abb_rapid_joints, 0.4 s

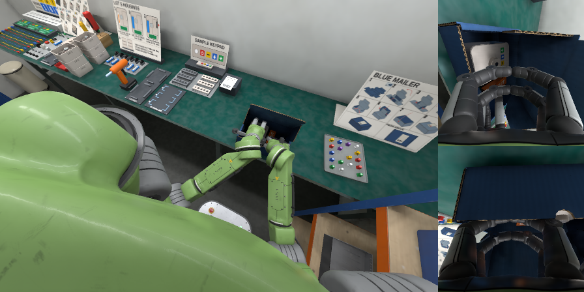R joints -25 -22 36 100 138 85 87, 537 -57 79, 71 3 -71, -4 100 0, 0, tips 19 -7 130, 18 4 131, -18 5 131, -18 -6 131. L joints -33 -32 49 100 -6 -84 -123, 525 53 147, 82 4 -58, 58 2 82, 0, tips 18 7 130, 18 -6 130, -18 -7 130, -18 6 130. Torso joints 692. Base. Camera 89 30 720, 42 22 -88, 46 -89 0
T_ROB_R: MoveAbsJ [-25.5,-21.7,35.7,99.6,138.4,85.1,87.4], vmax, fine, tool0;
T_ROB_R: g_MoveTo 0.0;
T_ROB_R: Set_thumb [18.7,-6.9,130.3];
T_ROB_R: Set_index [18.4,4.2,130.6];
T_ROB_R: Set_middle [-18.4,5.5,131.1];
T_ROB_R: Set_ring [-18.4,-5.7,131.0];
T_ROB_L: MoveAbsJ [-32.8,-31.8,48.9,100.0,-6.0,-83.8,-123.0], vmax, fine, tool0;
T_ROB_L: g_MoveTo 0.0;
T_ROB_L: Set_thumb [17.9,7.4,129.8];
T_ROB_L: Set_index [18.4,-6.2,129.8];
T_ROB_L: Set_middle [-18.4,-6.9,130.5];
T_ROB_L: Set_ring [-18.4,6.0,130.0];
Set_torso [692.4];
Set_base [0.0,0.0,0.0];

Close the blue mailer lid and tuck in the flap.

T_ROB_R: MoveAbsJ [-25.5,-21.7,35.7,99.6,138.4,85.0,87.5], vmax, fine, tool0;
T_ROB_R: Set_thumb [18.9,-1.9,127.4];
T_ROB_R: Set_index [18.4,-3.8,125.5];
T_ROB_R: Set_middle [-18.4,-3.6,126.1];
T_ROB_R: Set_ring [-18.4,3.3,126.0];
T_ROB_L: MoveAbsJ [-35.6,-37.9,59.2,107.3,3.0,-101.7,-120.4], vmax, fine, tool0;
T_ROB_L: g_MoveTo 23.4;
T_ROB_L: Set_thumb [18.0,19.9,131.5];
T_ROB_L: Set_index [18.4,-19.5,130.9];
T_ROB_L: Set_middle [-18.4,-21.2,130.3];
T_ROB_L: Set_ring [-18.4,21.3,130.8];
Set_base [0.1,0.0,0.0];
